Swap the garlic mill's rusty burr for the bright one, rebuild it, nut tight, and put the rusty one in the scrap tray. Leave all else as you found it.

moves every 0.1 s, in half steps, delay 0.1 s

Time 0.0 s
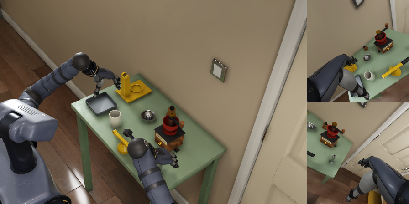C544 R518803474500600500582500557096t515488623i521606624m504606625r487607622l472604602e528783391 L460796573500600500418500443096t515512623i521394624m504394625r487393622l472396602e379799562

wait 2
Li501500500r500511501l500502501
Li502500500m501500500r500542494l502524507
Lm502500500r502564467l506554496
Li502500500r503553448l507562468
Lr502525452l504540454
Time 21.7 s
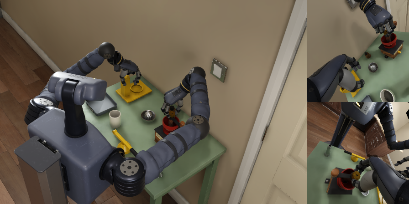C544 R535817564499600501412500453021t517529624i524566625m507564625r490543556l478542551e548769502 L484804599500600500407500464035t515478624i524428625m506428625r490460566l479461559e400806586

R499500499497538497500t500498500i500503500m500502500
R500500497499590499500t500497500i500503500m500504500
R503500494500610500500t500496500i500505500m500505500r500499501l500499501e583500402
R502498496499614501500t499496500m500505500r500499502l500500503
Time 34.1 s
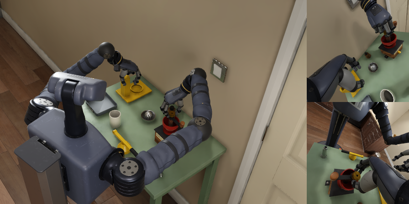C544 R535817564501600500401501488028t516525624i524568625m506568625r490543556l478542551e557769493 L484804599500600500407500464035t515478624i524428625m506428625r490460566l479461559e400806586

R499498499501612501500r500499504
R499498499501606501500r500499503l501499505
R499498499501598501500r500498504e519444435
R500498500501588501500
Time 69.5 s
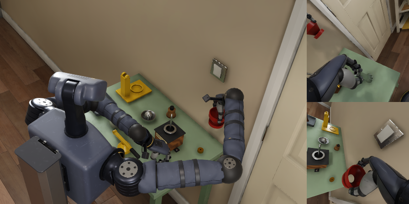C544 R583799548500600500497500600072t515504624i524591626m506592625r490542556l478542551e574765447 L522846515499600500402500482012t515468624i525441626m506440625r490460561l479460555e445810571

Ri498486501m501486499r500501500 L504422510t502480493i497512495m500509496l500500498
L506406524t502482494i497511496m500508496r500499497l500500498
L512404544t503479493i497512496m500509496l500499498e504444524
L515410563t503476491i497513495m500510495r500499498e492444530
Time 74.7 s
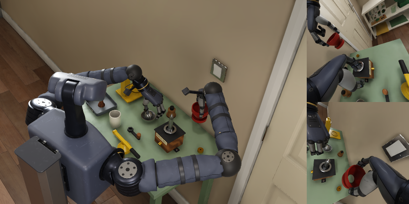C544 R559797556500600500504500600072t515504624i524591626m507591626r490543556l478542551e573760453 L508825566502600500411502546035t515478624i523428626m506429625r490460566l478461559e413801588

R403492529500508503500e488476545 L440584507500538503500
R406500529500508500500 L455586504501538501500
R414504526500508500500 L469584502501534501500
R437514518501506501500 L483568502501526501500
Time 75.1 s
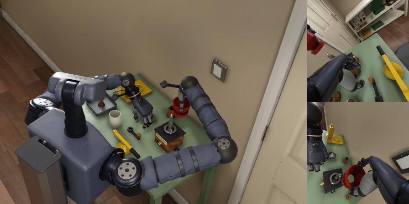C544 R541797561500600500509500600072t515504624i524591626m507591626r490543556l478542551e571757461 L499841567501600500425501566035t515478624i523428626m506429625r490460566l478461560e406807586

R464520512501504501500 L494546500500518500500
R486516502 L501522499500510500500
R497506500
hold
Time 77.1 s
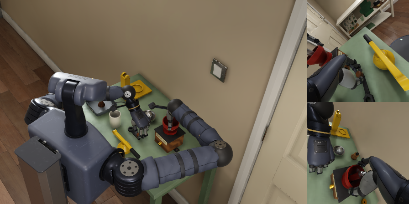C544 R534830563500600501512499599073t516503624i524592626m506592626r490543556l478542551e571771468 L497860567500600500433500575013t515469624i524441625m506439625r490460563l479461557e405815582

Rt499497500i500503500m500503500 L500460500500496500500
Rt500496500i500504500m500504500 L498442504500482500500r500500497
R499496499t500489499i500511499m500510500r500498503l501498502 L497432511500468500500t503482493i498510496m499508496r500499497l500500498
R499476499t500491500i500508500m500508500r500497504l500499503 L489422524500454500500t504479493i498511496m499510496l500500498
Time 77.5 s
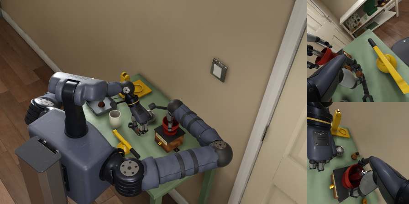C544 R534831563500600501512499599082t516499624i524596626m506596626r490543556l478542551e571771468 L497851568500600500427500568013t514468624i524441625m507439625r490460560l479460554e404813583

R500454500r500498506l501498506 L485414536500446500500t504477491i498512495m499511495r500499497l500500498e460456519
R500432500i499500500r500499504 L479412548500444500500t504476491i497513495l500499498
R500418500l500499502 L477418555500446500500r500499498
R500428500497500500500r500500502l500500502e496458498 L477422557499446501500
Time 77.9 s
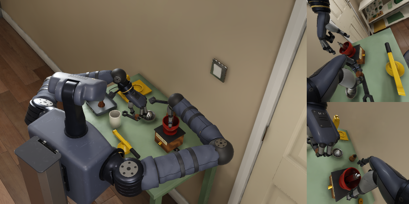C544 R534820563500600501512499599096t515491624i524603625m507603626r490540562l479539557e570767468 L493833576500600500406500535012t515468624i524441625m506440625r490459557l479460552e396804587

R500448500r500500502 L477422560499446501500
R500474500 L477422560500446500500r499498499l500499499
Rr500500502l501500502 L476422559500446500500
Rr500500502 L477430555501450501500
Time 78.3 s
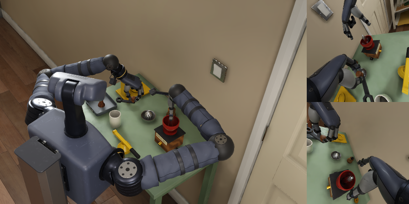C544 R534810563500600500512500599096t515491624i523603625m507603626r490540564l478539558e570761467 L488816589500600500400500496012t515468624i524441625m506440625r490458556l478459551e390796589

L482438548501456501500
R500500500 L486454535500468500500
L491470522500480500500
L495486513500490500500
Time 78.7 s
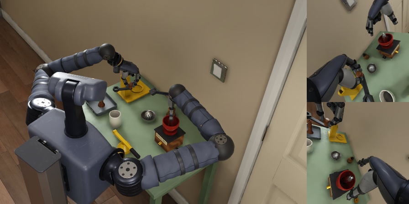C544 R534810563500600500512500599096t515491624i523603625m507603626r490540566l479539560e570761468 L484804599500600500406500466012t515468624i524441625m506440625r490457556l478458550e388789590

L498494504
L500498500501500501500
hold
hold
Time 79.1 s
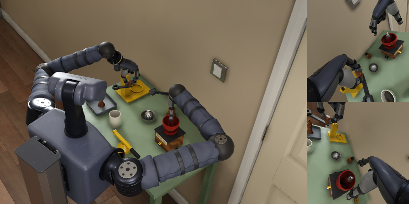C544 R534810563500600500512500599096t515491624i523603625m507603626r490540566l479539560e570761468 L484803600500600500406500465012t515468624i524441625m506440625r490457556l478458550e389789590

R514510495500494500500t500505500i500496500m500497499 L516500485500508500500
R533524488500486500500t500513500i500488500m500489499 L535502470500518500500
R554538482500478500500i500488500m500489500 L558504453499530501500
R569548476501472501500t499511500i500489500m500487500 L574504441497538500500
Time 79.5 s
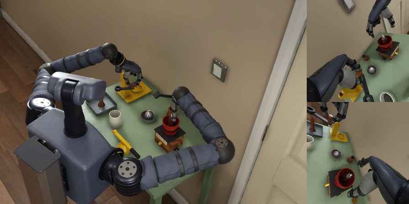C544 R540815561501600499502501600076t516502624i523592626m507594625r490540566l479539560e572764463 L491804594500600500403500477012t515468624i524441625m506440625r490457556l478458550e395790591

R580556474501468501500t499513500i500489500m500488500 L582504433497544500500i498514495m500510496
R581558472500466500500t500515500i500489500m500488500 L584504431499546499500
R579558472500466500500t500512500i500489500m500488500 L584504429499546499500
R576560475500466500500t500502500i500499500m500499500 L584506429499546499500e589498487
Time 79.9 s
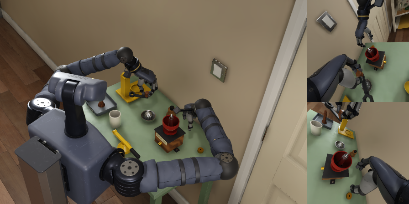C544 R555826556500600500481500598051t515515624i523581626m506582625r490540566l479539560e574771455 L507805581500600498400500506012t515468624i525442625m506440625r490457556l478458550e409791591

R571568476500464500500t501509499i500495499m500495499r500500498l500500498 L585504430499544499500
R563576479501462499500t500499500i500499500m500499500r501500500l500499500 L584504431499544499500
R546582484501464499500t501509499i500493499m500493499r500500499l500500499e494544514 L584504431497546497500
R531580489501468499500t500498500i500498500m500498500r500500501l500500501e492538524 L582506430497546497500
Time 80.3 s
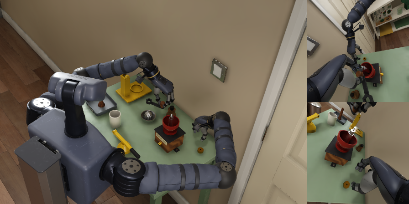C544 R570841552500600500456500590041t515520624i523576625m506577625r490540565l479539559e574782453 L525806566499600497408500539012t515468624i525442625m506440625r490457556l478458550e430790587

R516562493500474500500t500506499i500497500m500498500 L580506433499544499500t505476491i496514494
R506544497500482500500t499497501i500501501 L572502440499540499500
R500522500m500500501 L556500452499530499500
L536502468500520497500
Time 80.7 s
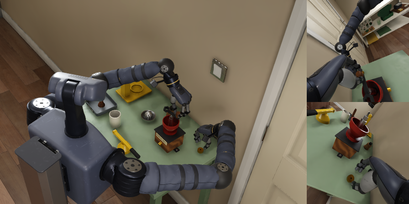C544 R573854550499600500442500581038t515521624i523574626m506574625r490540566l478539560e572789458 L543807552499600496426502567012t515468624i523441625m506440625r490457556l478458550e454787574

Rt500498500 L516500485500510497500
hold
hold
hold
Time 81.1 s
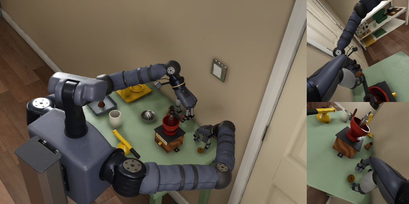C544 R573853551499600500442500581040t515519625i523575626m506574626r490540566l478539560e572789458 L545807550500600496429503570012t515468624i523441625m506440625r490457556l478458550e457786572

hold
hold
hold
R500498497
hold
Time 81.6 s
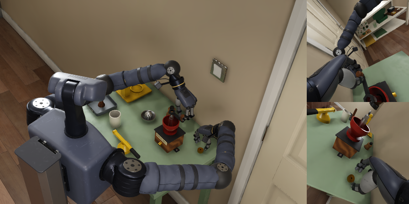C544 R573853551499600500442500581040t515519625i523575626m506574626r490540566l478539560e572789458 L545807550500600496429503570012t515468624i523441625m506440625r490457556l478458550e457786572

hold
hold
R500516503 L500510500500502500500
R500532503t500505500i500494500m500495500 L500520500500504500500
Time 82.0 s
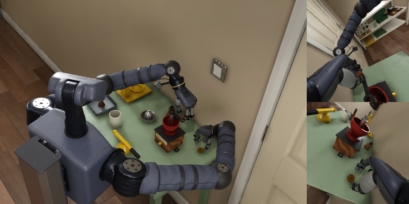C544 R573853550500600500442500581040t515519625i523575626m506574626r490540566l478539560e572789458 L545807550500600496429503570012t515468624i523441625m506440625r490457556l478458550e457786572

R499538501t500506500 L500526500500504500500
R500534500i500493500m500494500 L501526501
R500530500t500505500i500493500m500494500 L499522501
R500524500500500497500t500504500i500493500m500494500 L497518500
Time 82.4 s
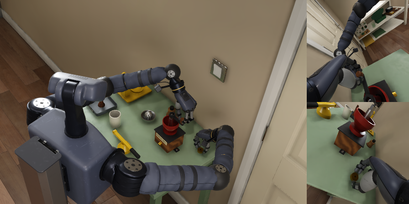C544 R573862551499600500442500581027t515525625i523567626m506568626r490540566l478539560e571794459 L546814550500600496431503572012t515468624i523441625m506440625r490457556l478458550e456790572

R500516500t500504500i500493500m500494500 L499516499
Rt500501499i500497499m500499499 L500516500
Rt501511497i499494498m500496498r500500499l500500499 Lt503476491i497515493m500508496
Rt502521493i499491496m499492496r500500497l501500497
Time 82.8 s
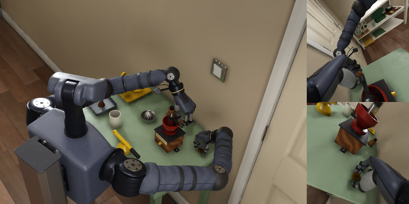C544 R573864551501600500442500581024t515525625i524563626m507565626r490540566l478539560e570795460 L545816550500600496431503572012t515468624i523441625m506440625r490457556l478458550e456791572

Rt503527491i498487495m499489495
Rt502525492r500500497
Rm500488495r500500497l501500498
R500500500m500489496l501500498
